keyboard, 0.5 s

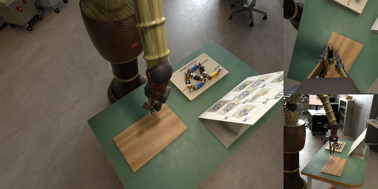R 38 666 292, -1 100 0, 88 0 -48, 16. Base. Camera 1629, -4 88 48, 100 4 0

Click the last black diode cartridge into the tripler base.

> d96 f1 w89 q15 x16
